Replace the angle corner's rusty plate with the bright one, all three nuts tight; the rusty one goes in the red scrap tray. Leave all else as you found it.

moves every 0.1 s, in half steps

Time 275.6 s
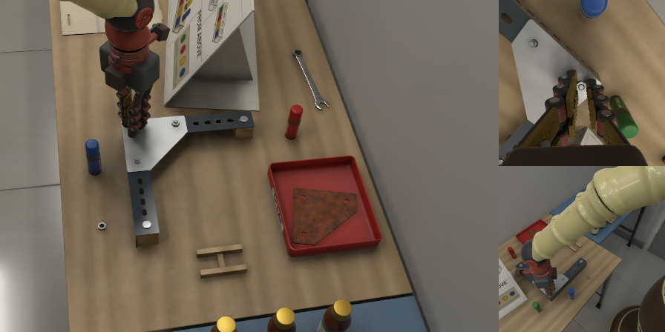C553 R476755459500600500415500553012e422614402

hold
hold
R496496498500492500500
R497496500500456500500
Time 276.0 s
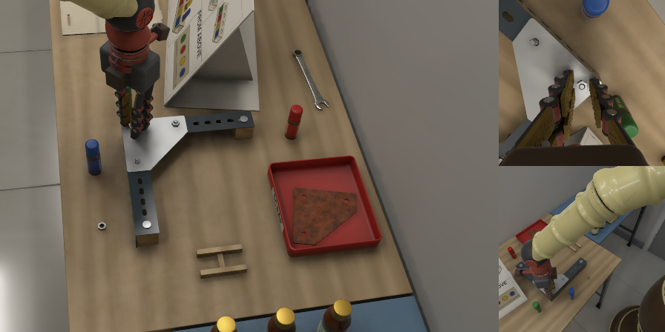C553 R476755459500600500414500552020e422614402

R499496498500418500500
R499496498500398500500
R499496498499394498500
R496496498500396497500
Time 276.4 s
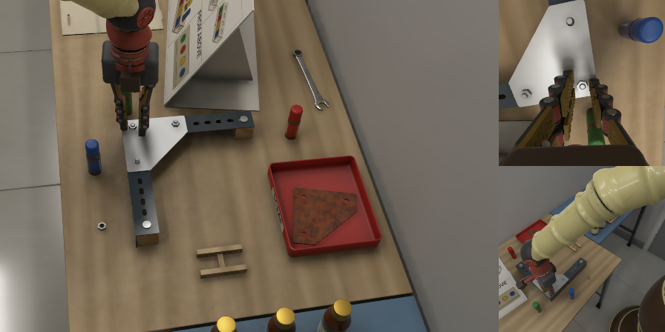C553 R476754459500600500400500492020e422614402

R496496498502396499500
R498496497500396500500
R499496498500396500500
R499496498500394500500
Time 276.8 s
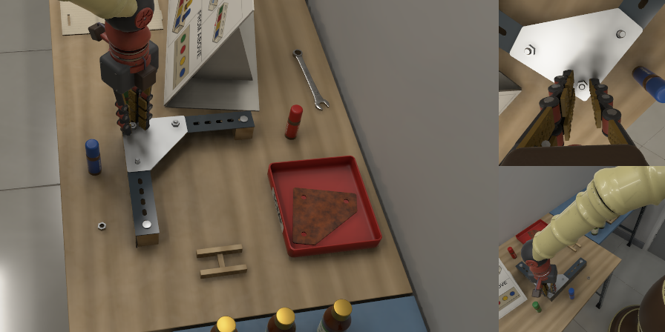C553 R476754459500600500443500418020e422614402

R499496498499394498500
R497496500499396498500
R497496500500396500500
R499496498500396500500
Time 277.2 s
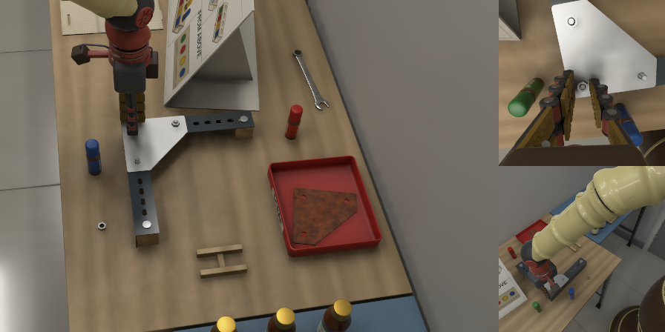C553 R476754459500600500510500400020e422614402

R499496498500394500500
R498496497499394498500
R499496498500396497500
R497496500502396499500
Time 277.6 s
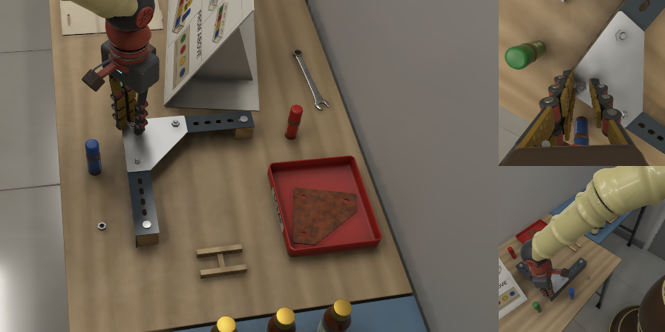C553 R476754459500600500578500438020e422614402

R496496498500396500500
R498496497499396498500
R499496498499394498500
R497496500500394500500
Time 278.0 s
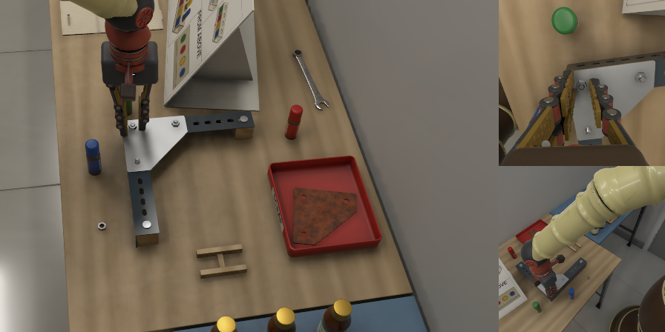C553 R476754459500600500597500522020e422614402

R497496500500396500500
R499496498500396500500
R499496498502396499500
R499498498502396499500
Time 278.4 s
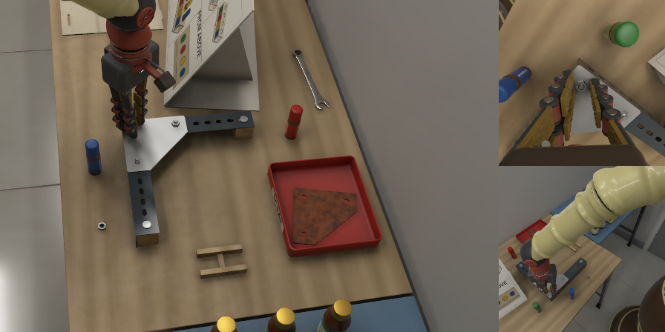C553 R476754459500600500552500585020e422614402

R496496498499400498480
R496496498499432498500
R497496500502470499500
hold
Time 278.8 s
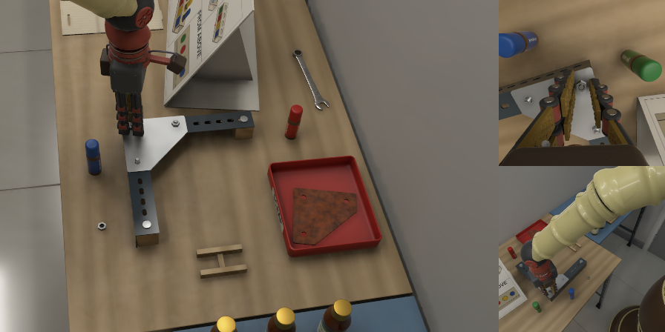C553 R476755459500600500504500600018e422614402

R499496498500498500500
hold
hold
hold
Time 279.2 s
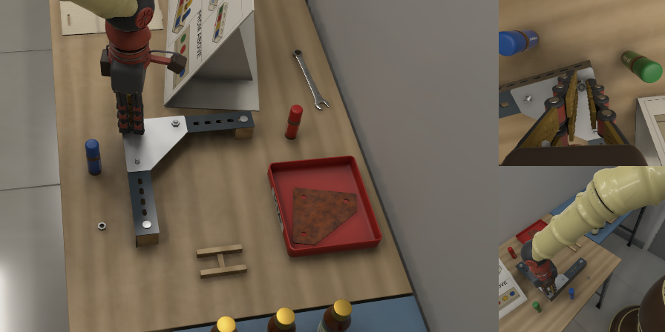C553 R476755459500600500503500600012e422614402

hold
R499496498500544500500
R499496498500590500500
R499496498500606500500
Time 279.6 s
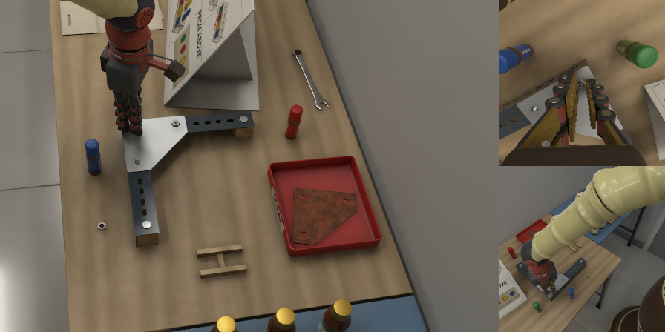C553 R476755459500600500535500594011e422614402

R499496498500606500500
R499496498500604500500
R497496500500604500500
R497496500501606502500
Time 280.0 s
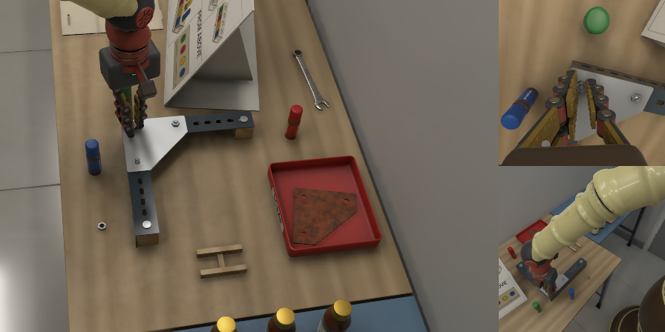C553 R476755459500600500592500540011e422614402

R497496500503606500500
R497496500500606500500
R497496500500606500500
R497496500501606502500
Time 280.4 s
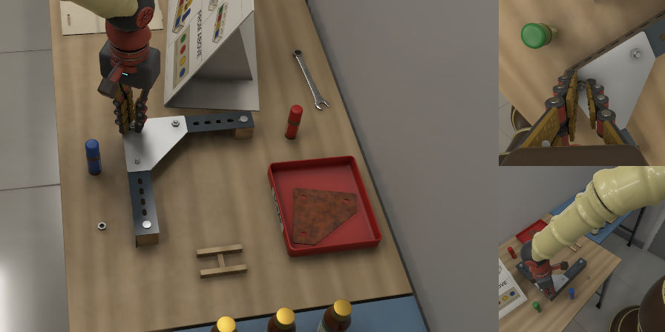C553 R476755459500600499592500461011e422614402

R497496500503606500500
R497496500502606499500
R497496500501606502500
R498496501501606502500
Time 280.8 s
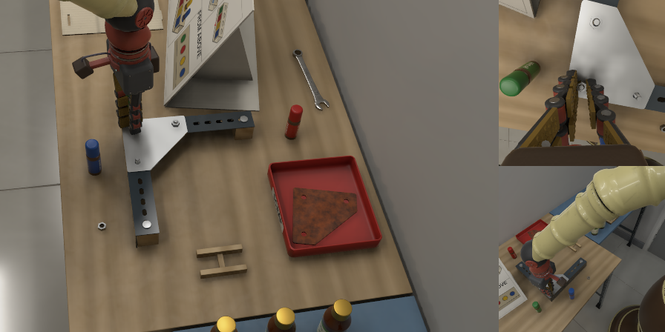C553 R476755459500600500536500407011e422614402

R498496501502606499500
R498496501502606499500
R498496501503606500500
R498496501503606500500
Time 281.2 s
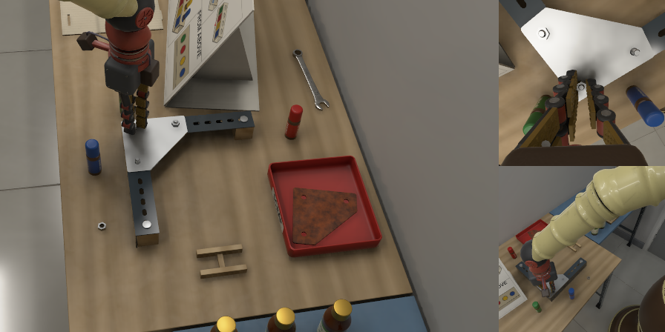C553 R476755459500600499457499409011e422614402

R498496501502606499500
R500496500502606499500
R500496500502606499500
R500496500502606499500
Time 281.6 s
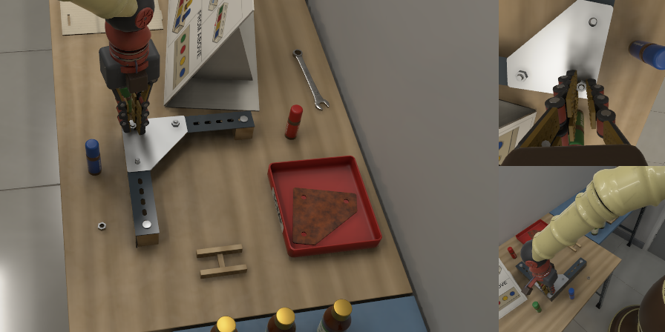C553 R476755459500600500409500459011e422614402

R500496500502606499500
R500496500503606500500
R500496500502598499510
R500496500500560500509
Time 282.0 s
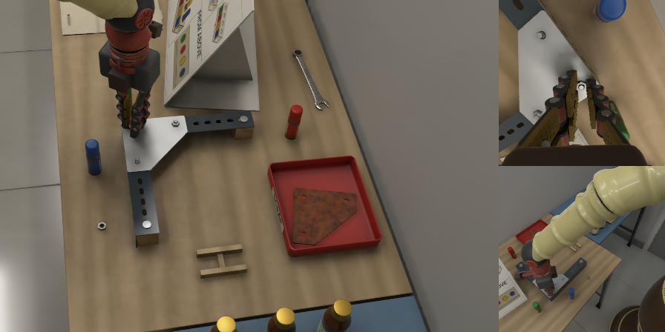C553 R476755459500600500410500544011e422614402

R500496500500522500500
Re506498508
hold
hold
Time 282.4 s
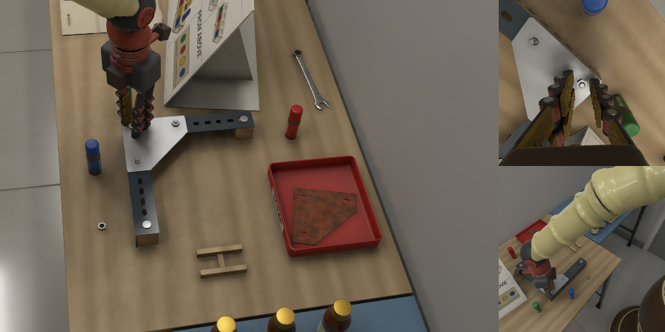C553 R477755459500600500415500553021e423614403

R496496495500492500500
R498496497500454500500
R498496497500416500500
R496496498500398500500
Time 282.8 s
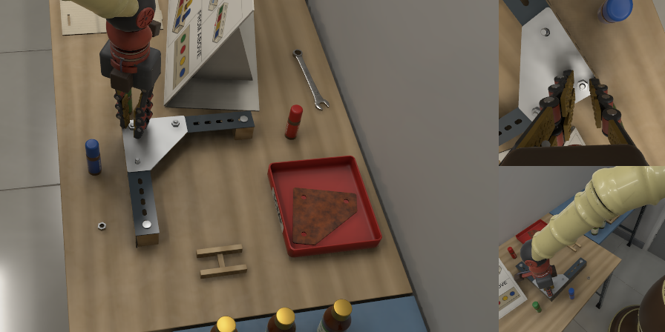C553 R476755459500600500405500531020e423614403

R497496500502396499500
R497496500502396499500
R498496497499396498500
R498498497499394498500
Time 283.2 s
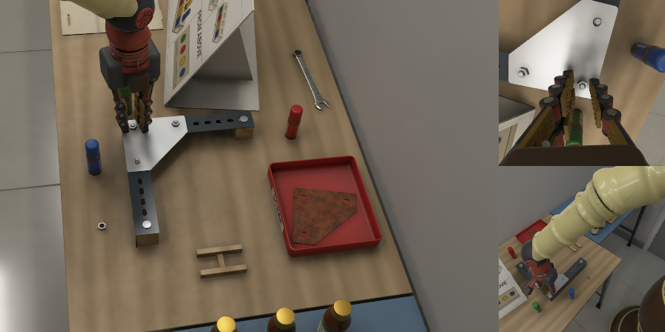C553 R476755459500600500416500446020e422613402

R499498498500394500500
R499496498500396500500
R499496498500396500500
R496496498500396500500
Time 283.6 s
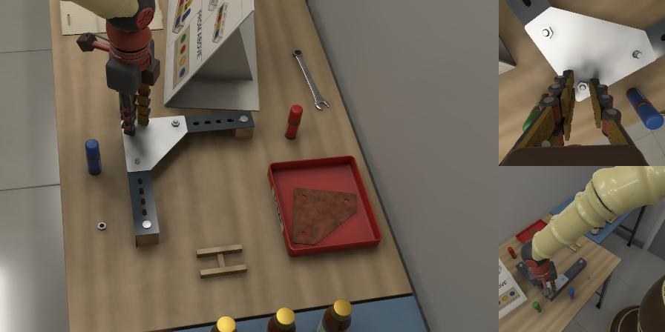C553 R476755459500600500480500402020e423614402

R496496498499396498500
R499496498500394497500
R499496498500394500500
R498496497500396500500
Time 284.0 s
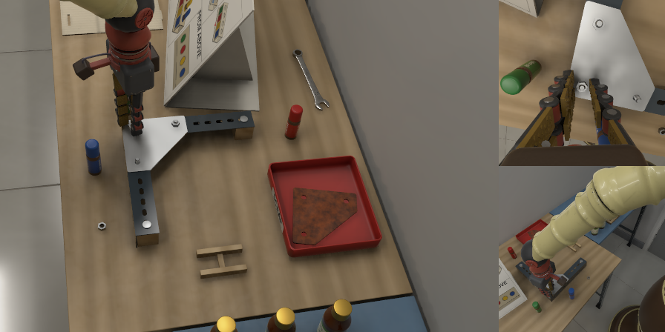C553 R476755459500600500556500417020e423613402

R497496500500396500500
R497496500499396498500
R499496498499394498500
R498498497500394500500
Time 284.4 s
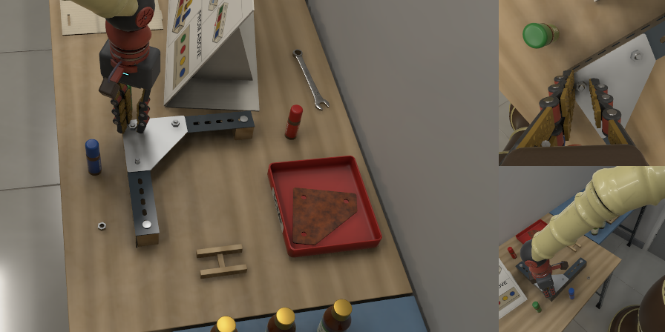C553 R476755459500600500599500483020e422614403

R499498498502396499500
R497496500502396499500
R496494498499396498500
R496496498499396498500
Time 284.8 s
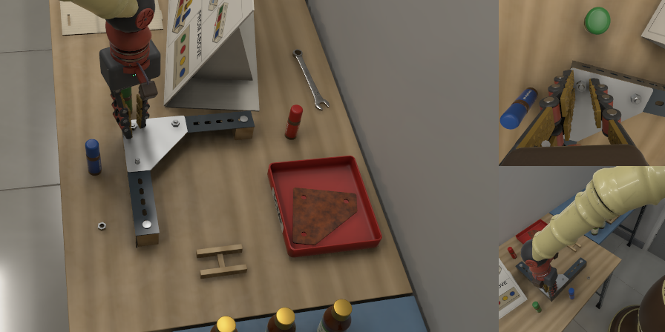C553 R476755459500600500587500550020e422613402

R497496500500394500500
R499496498500394500500
R499496498502402499480
R499498498502434499500
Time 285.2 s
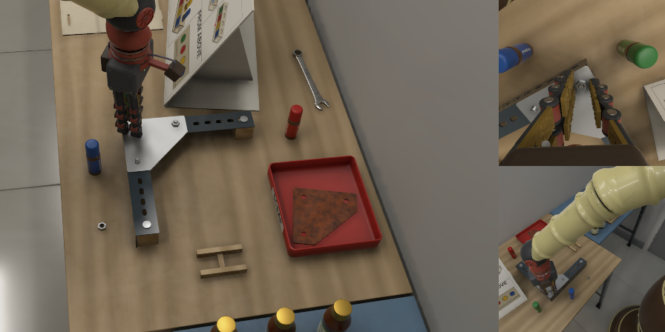C553 R476755459500600500517500599020e422614402

R498496497500470500500
R498496497500490500500
R497496500
hold
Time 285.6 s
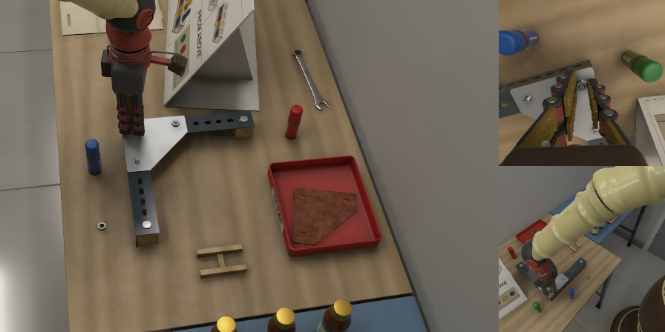C553 R476755459500600500503500600013e423614402

hold
hold
hold
R499496498500544500500
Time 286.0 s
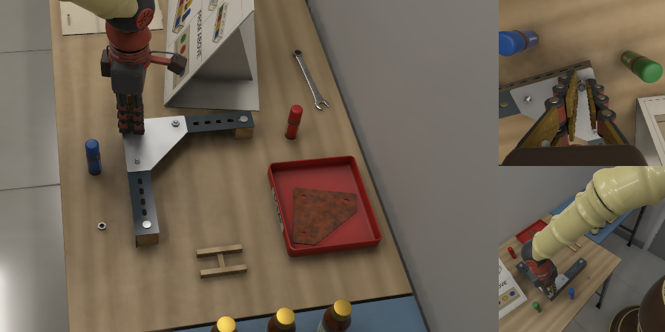C553 R476755459500600500503500600011e422614402

R499496498500590500500
R499496498500606500500
R499496498500606500500
R499496498500606500500
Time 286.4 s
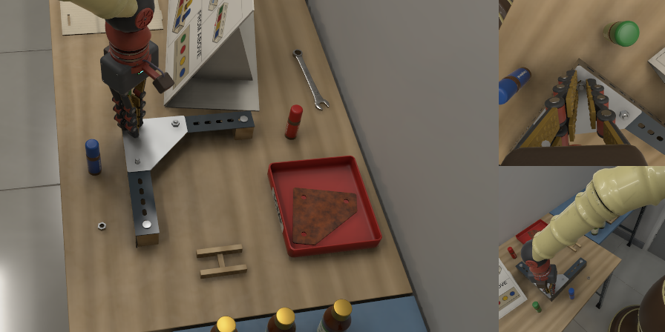C553 R476755459500600500569500572011e422614402

R497496500501606502500
R497496500501606502500
R497496500500606500500
R497496500500604500500
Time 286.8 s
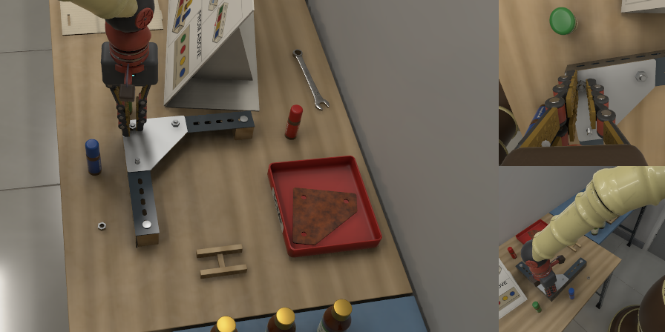C553 R476755459500600500600500500011e422614403

R497496500501604502500
R497496500501606502500
R497496500503606500500
R497496500503606500500
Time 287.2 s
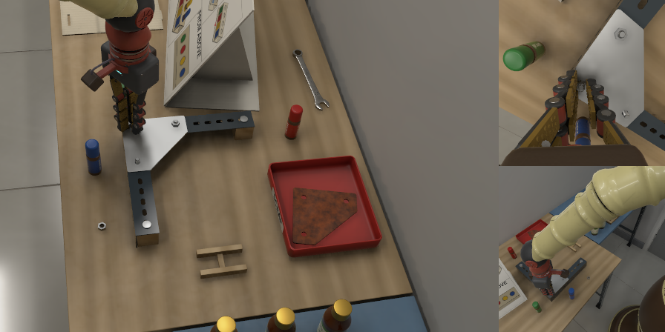C553 R476755459500600499577500436011e422614403

R498496501501606502500
R498496501501606502500
R498496501503606500500
R498496501502606499500
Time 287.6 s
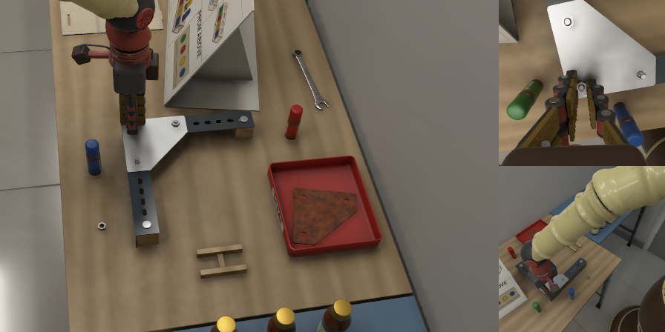C553 R476755459500600500497500400011e423614403

R498496501502606499500
R498496501502606499500
R500496500503606500500
R500496500503606500500
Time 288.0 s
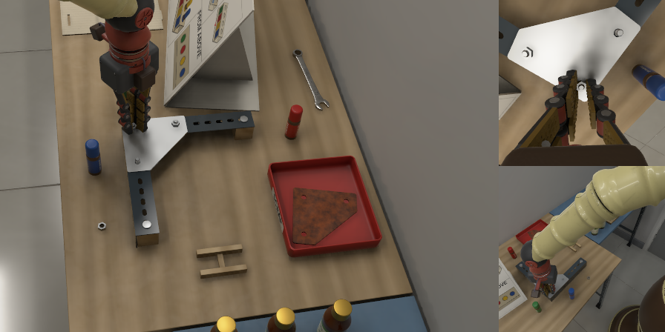C553 R476755459500600500426500433011e423614403

R500496500502606499500
R500496500500606500500
R500496500500606500500
R500496500502606499500
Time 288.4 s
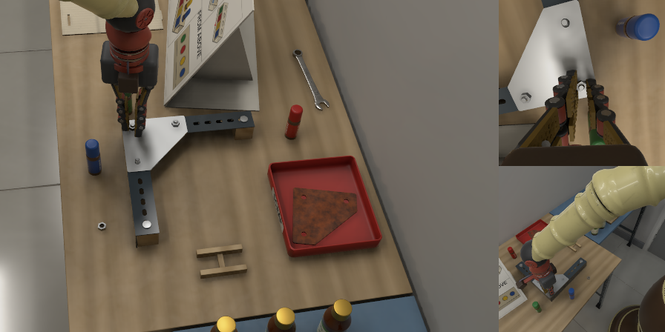C553 R476755459499600500400500507011e423614403

R500496500502598499510
R500496500502562499509
hold
hold
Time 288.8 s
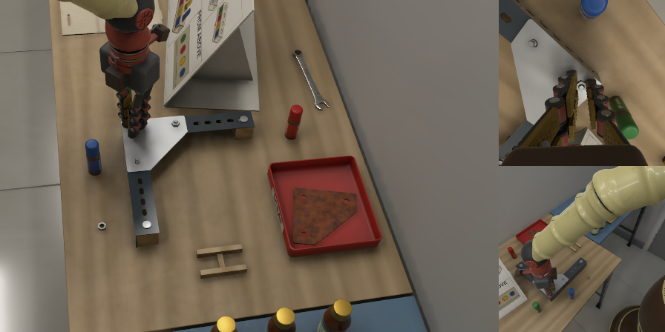C553 R476755459500600500415500553011e423614403

hold
R499496498500500500500
R498496497500492500500
R496496498500456500500
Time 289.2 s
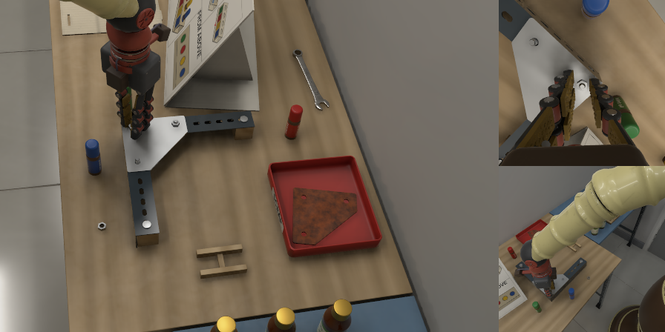C553 R476755459500600500415500552020e423614403

R496496498500416500500
R499496498500398500500
R499496498500396497500
R499496498500396497500
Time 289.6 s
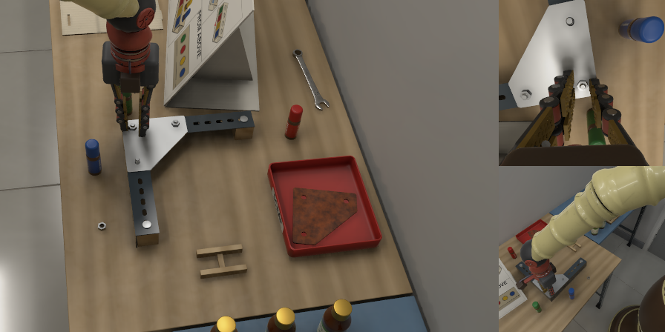C553 R477755459500600500401500483020e422614402

R496496498500394500500
R496496498500394500500
R499498498500396500500
R499496498500396500500
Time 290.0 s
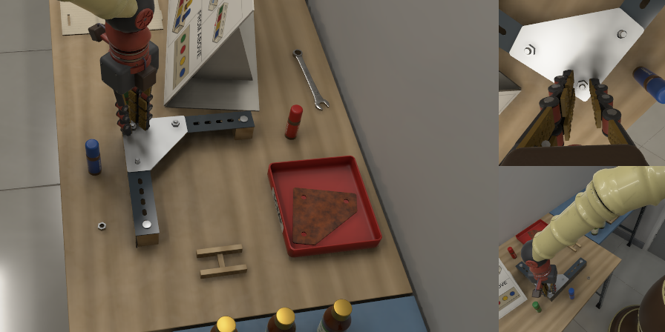C553 R476755459500600500444500417020e422614402

R499496498499396498500
R498496497499394498500
R496496498500394500500
R497496500500396500500
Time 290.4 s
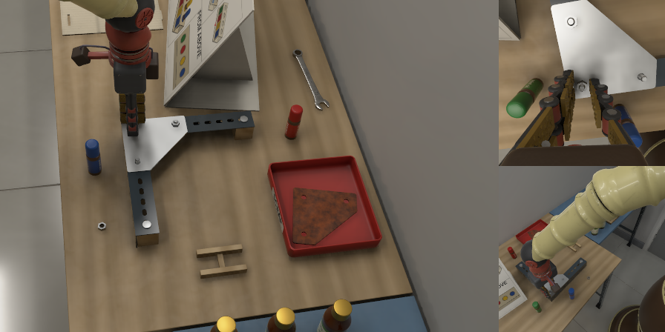C553 R476755459500600500520500402020e422614402

R499496498500396500500
R499496498500396500500
R499496498502396499500
R497498500500394497500
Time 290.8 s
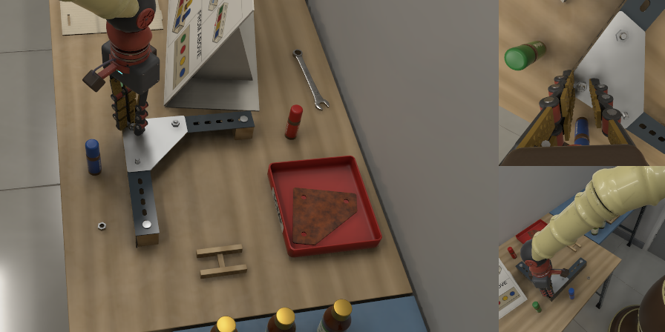C553 R476755459500600500584501445020e423614402

R496496498499394498500
R496496498500396500500
R499496498500396500500
R499496498499396498500
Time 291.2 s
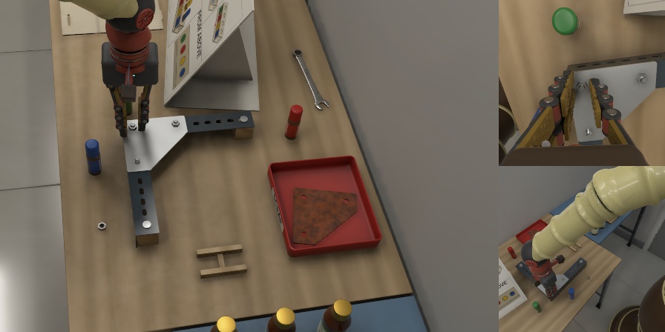C553 R476755459500600500599500512020e423614402

R499496498500394497500
R497496500502394499500
R499496498500396500500
R499496498500396500500
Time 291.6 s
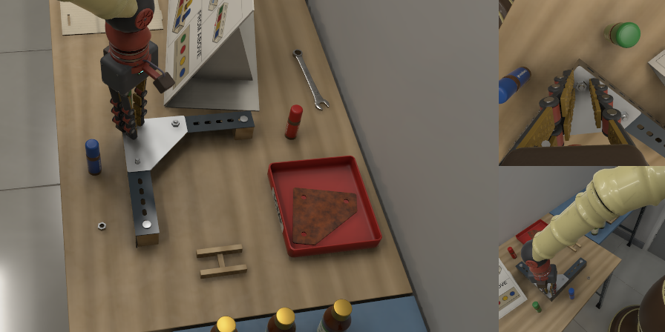C553 R476755459500600500552500585020e422614402

R499496498500402500480
R496496498499434498500
R496496498500470497500
R497496500502490499500
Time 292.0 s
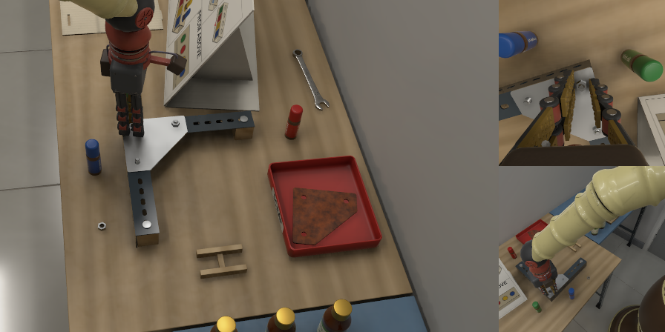C553 R476755459500600500504500600018e422614402

R499496498
hold
hold
R499496498500500500500
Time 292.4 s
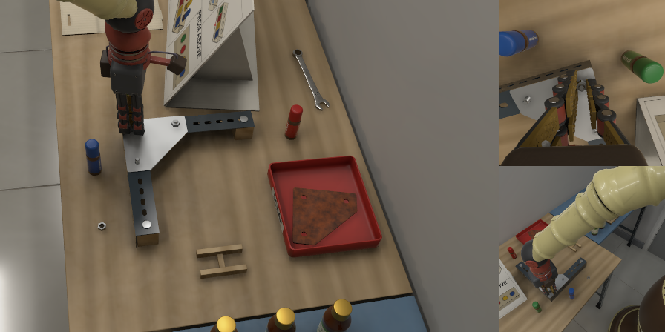C553 R476755459500600500503500600012e422614402

hold
hold
R499496498500542500500
R499496498500584500500
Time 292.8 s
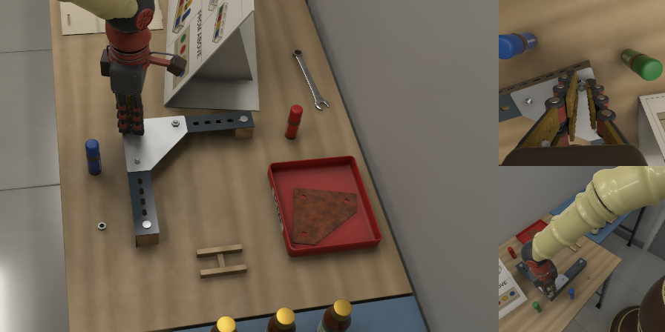C553 R476755459500600500515500599011e422614402

R499496498500598500500
R499496498500598500500
R499496498500598500500
R499496498501600502500
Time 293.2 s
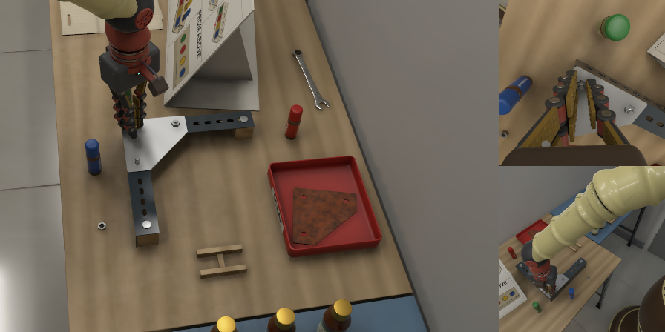C553 R476755459500600500578500562011e422614402

R497496500501600502500
R497496500500600500500
R497496500500598500500
R497496500501598502500
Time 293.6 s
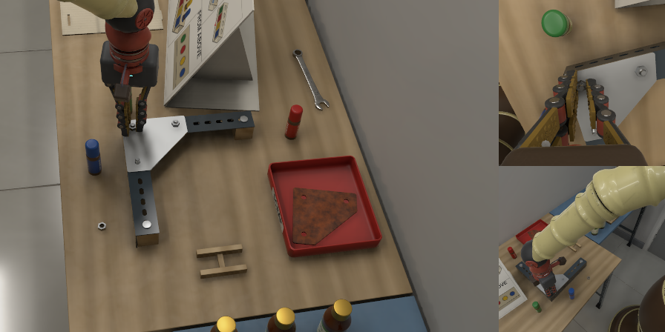C553 R476755459500600500600500491011e422614403

R497496500501600502500
R497496500501600502500
R497496500501598502500
R498496501500598500500
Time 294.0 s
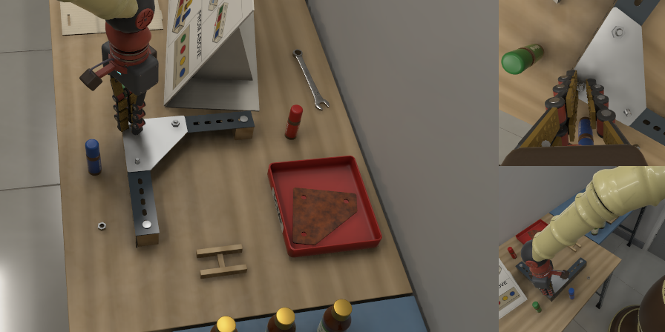C553 R476755459500600500573500432011e422614403

R498494501502600499500
R498494501503600500500
R498494501503600500500
R498494501503598500500
